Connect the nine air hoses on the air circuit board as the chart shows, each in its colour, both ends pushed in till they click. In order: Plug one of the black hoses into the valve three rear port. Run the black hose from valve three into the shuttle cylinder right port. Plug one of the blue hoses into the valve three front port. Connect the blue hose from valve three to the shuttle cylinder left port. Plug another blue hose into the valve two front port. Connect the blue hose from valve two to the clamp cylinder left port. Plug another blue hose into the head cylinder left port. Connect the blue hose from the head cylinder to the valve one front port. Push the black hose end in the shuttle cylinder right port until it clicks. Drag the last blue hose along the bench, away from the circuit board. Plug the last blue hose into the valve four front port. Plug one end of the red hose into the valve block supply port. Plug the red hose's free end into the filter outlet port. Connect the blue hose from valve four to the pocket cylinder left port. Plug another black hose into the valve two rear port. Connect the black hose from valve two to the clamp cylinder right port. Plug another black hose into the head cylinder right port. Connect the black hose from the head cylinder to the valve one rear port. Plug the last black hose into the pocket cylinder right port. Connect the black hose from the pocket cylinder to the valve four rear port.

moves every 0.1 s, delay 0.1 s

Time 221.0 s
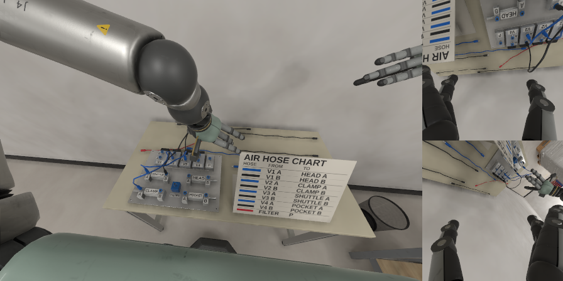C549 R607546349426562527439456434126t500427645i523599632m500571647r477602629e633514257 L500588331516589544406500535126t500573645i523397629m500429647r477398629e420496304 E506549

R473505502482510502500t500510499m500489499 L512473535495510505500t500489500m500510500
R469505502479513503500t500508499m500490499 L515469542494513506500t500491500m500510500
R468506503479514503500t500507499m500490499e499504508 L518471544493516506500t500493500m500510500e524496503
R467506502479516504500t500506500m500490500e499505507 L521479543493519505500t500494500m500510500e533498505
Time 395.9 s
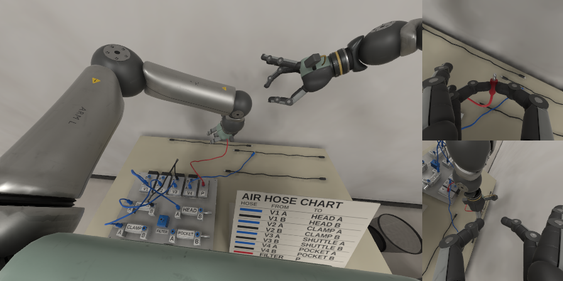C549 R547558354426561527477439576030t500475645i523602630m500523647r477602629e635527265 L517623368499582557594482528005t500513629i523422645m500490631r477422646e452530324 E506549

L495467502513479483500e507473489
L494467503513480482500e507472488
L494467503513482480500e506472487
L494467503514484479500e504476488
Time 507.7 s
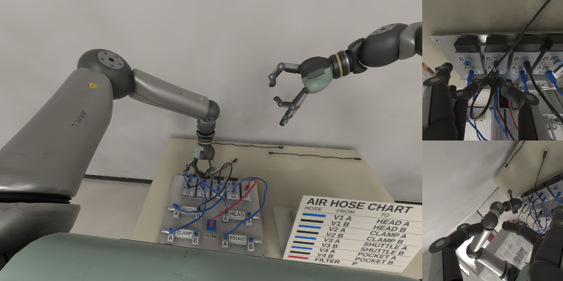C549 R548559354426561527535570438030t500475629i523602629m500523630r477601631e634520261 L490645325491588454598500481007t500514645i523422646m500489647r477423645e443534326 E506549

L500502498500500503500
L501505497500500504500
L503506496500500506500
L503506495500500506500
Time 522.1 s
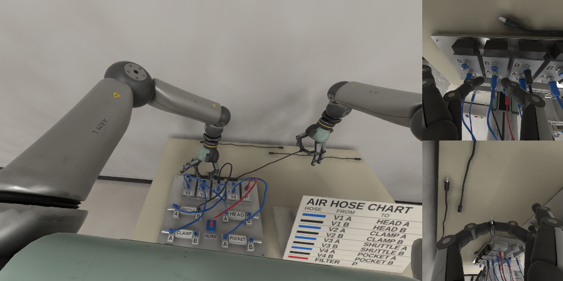C549 R615639356481597484542493409006t500486629i523577645m500510631r477576646e612542298 L493650325482587454598510481030t500524645i523398629m500477646r477398629e453540326 E506549

R528474477
R527472475
R525473475
R525473476
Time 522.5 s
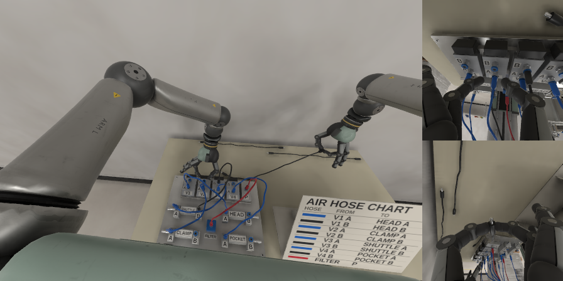C549 R628628347480597485540494408006t500486629i523577645m500510631r477576646e620536290 L492650325482587454598510481030t500524645i523398629m500477646r477398629e452540326 E506549

R521477480
R514483486
R508490491i500501500r500501499
hold
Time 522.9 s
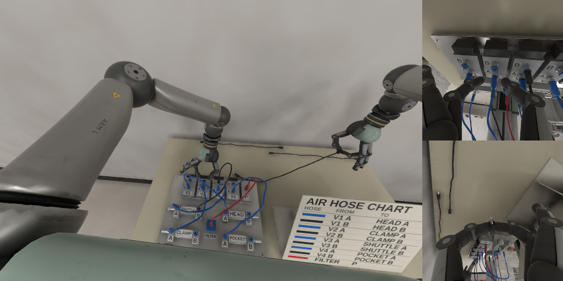C549 R637620340480597485540494408006t500486629i523577645m500510631r477576646e624531284 L492650325482587454598510481030t500524645i523398629m500477646r477398629e452540326 E506549

R499498497
hold
hold
hold
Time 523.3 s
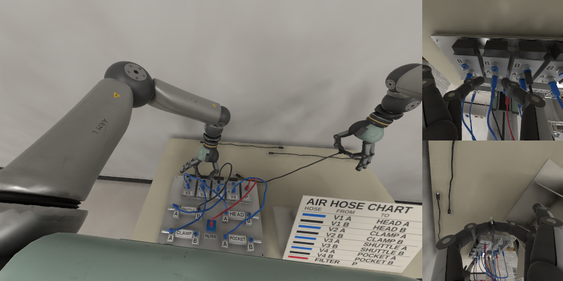C549 R637620339480597484540493409006t500486629i523578645m500510631r477577645e624530283 L492650325482587454598510481030t500524645i523398629m500477646r477398629e452540326 E506549

hold
R497499499
hold
hold
hold
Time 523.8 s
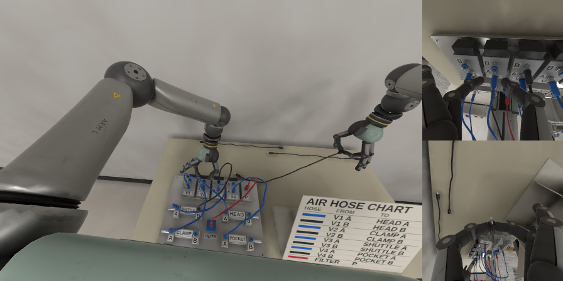C549 R637620340480597484540493408006t500486629i523578645m500510631r477577645e624530283 L492650325482587454598510481030t500524645i523398629m500477646r477398629e452540326 E506549

R496492497503502501500
R494483494505505503500
R492471490509509506500e522491461
R489460487513512507500
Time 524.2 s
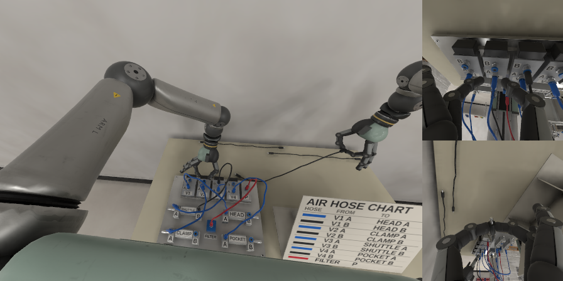C549 R636615338477597490535499406006t500486629i523578645m500510631r477577645e628529277 L492650325482587454598510481030t500524645i523398629m500477646r477398629e452540325 E506549

R486450486516514508500 L499497500
R485446487516515508500m500486491 L499496503
R485446492514513507500t500509495m500483489 L498493509
R484447499512510505500t500511494m500481487e507504469 L498490515
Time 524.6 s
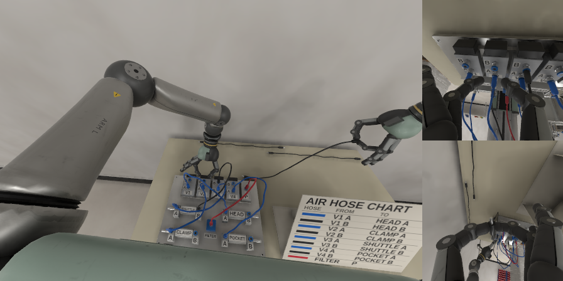C549 R630594335467592519513524404006t500486629i523578645m500510631r477577645e641530251 L492649327482587454598510481030t500524645i523398629m500477646r477398629e453540326 E506549

R482450510510506504500t500512493m500479485e500492488 L498487519
R481455519508501503500i500499500m500480485e495483505 L498485520
R478468528505496503500t500508496i500498501m500485490r500498501 L497481519
R475479535505493503500t500507497m500487492r500499501 L496477518
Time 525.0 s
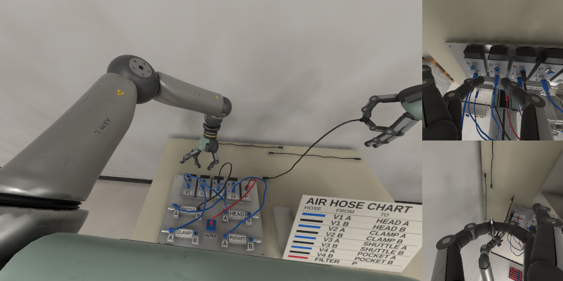C549 R623573340464587533506538408006t500486629i523577645m500510631r477577645e642529243 L492643335482587454598510481030t500524645i523398629m500477646r477398629e456537325 E506549

R469492537505491502500t500508496i500499500m500486491 L493470518
R464502534505490502500i500501499r500501500 L492466516
R459510526505491503500t500510495m500483489 L491463514500500499500
R455515518506492503500t500511494m500481487 L492463512501501497500
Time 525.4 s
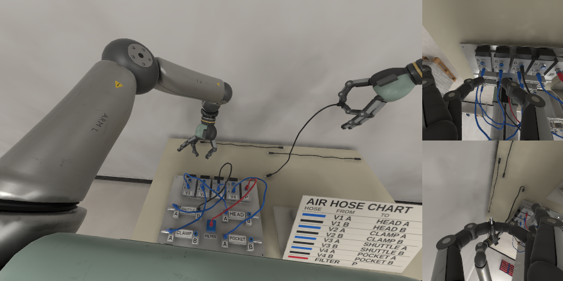C549 R609572356456584533517544412006t500486629i523576646m500510631r477577646e637522255 L490630343482587454598510481030t500524645i523398629m500477646r477398629e459529322 E506549

R451519512506493503500t500513492m500479484 L497466510503502492500
R449521508506493503500t500514491m500477482e500510508 L502471507504503486500
R450521505506495503500t500515490m500475480 L506476505506503481500
R450520503505497503500 L509478504508503477500
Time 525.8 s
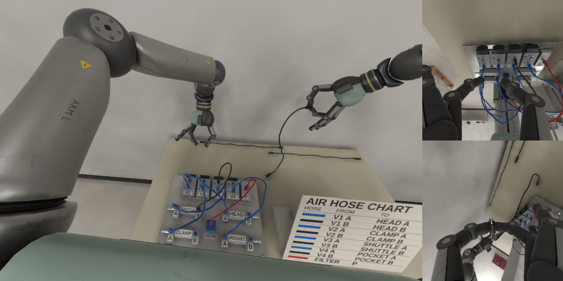C549 R588580361449579534524551418006t500486629i523577645m500510631r477577645e636525260 L490616348494591459597496478030t500524645i523398629m500477646r477398629e451519321 E506549

R452520500504498503500 L511478503510503475500
R453521497504499503500 L513478503512502475500
R454520496504499503500 L513479503513500475500
R455520496504499502500e496507514 L513480503514499475500
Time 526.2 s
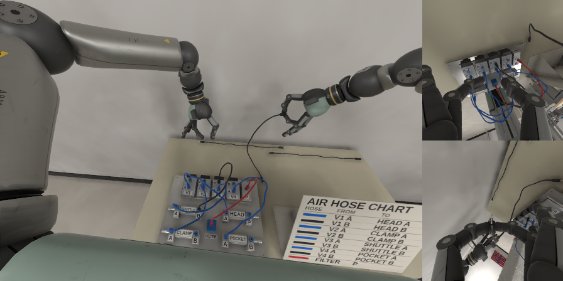C549 R569589362445575537524557421006t500486629i523577645m500510631r477577645e637530263 L497607350526593473590466471030t500524645i523398629m500477646r477398629e425517318 E506549

R454520497504500502500e493504517 L513480503514498476500
R454519497504500503500e492506519 L512482502514497477500
R454520498504500503500e490507522 L512483502515496477500
R455519498504499503500 L512483502515495479500
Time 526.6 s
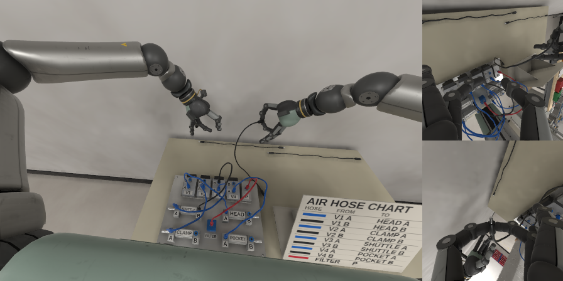C549 R551596361443572540523561424006t500486629i523577645m500510631r477577645e635533269 L503600352554584491577447465030t500524645i523398629m500477646r477398629e402524312 E506549

R458518497503499502500 L513488502513495482500
R463516497503500502500 L515494502511496485500
R474511498503500502500 L518502502508497490500
R484507498t500514491m500477483 L521509503505498494500
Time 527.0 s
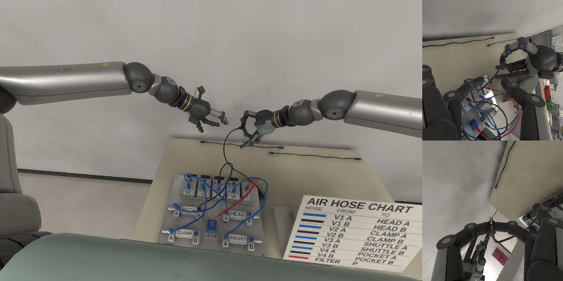C549 R532605361440567543521565427006t500486629i523577645m500510631r477577645e630536279 L510594354576564511562435457030t500524645i523398629m500477646r477398629e390533307 E506549

R493503498t500511493i500499501m500482487r500499500 L523513502
Rt500507496i500497501m500487491r500497501 L520514502
Ri500498501m500487492r500499500 L514511501
Ri500499500 L508506500
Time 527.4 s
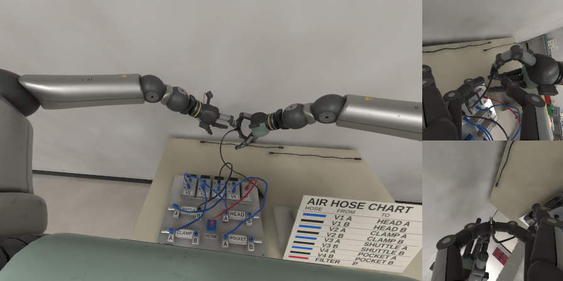C549 R528607360440567544521566428006t500486629i523577645m500510631r477576646e628537281 L518599355578562514560434456030t500524645i523398629m500477646r477398629e394538312 E506549

Ri500502499r500501499 L503503499500499500500
hold
hold
hold
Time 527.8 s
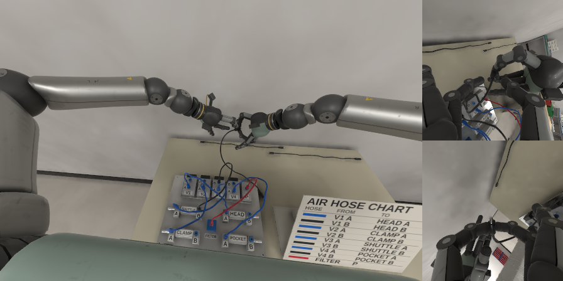C549 R529607360439566544521566428006t500486629i523577645m500510631r477576645e628537281 L521601356578561514561434456030t500524645i523398629m500477646r477398629e396539313 E506549

hold
hold
R500499500
R501499500
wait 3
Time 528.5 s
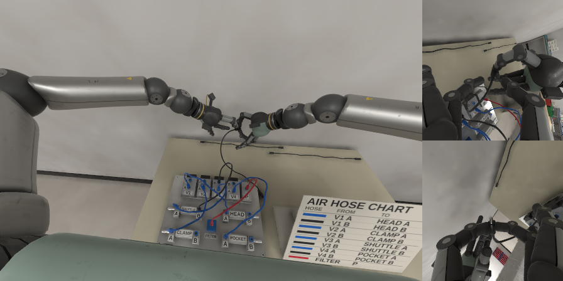C549 R529607361439566544521566428006t500486629i523577645m500510631r477576645e628537281 L521601356578561514561434456030t500524645i523398629m500477646r477398629e396539313 E506549

R504497499 L496496498
R510493499 L490492497
R520487498499500499500 L482485496
R529483498e509491483 L476480494
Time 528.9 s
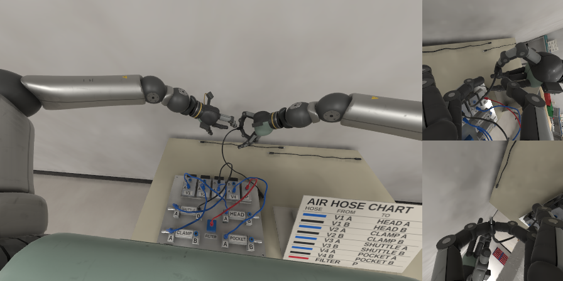C549 R532605361440567544521566428006t500486629i523577645m500510631r477576645e629537279 L518599355577562515561434456030t500524645i523398629m500477646r477398629e395538312 E506549

R534480498498500499500 L474478493
R537477498498500499500 L475479493
R537474499498501498500t500508495m500486490r500501500 L481484496
R536472499497502498500t500509494m500483488 L488491498
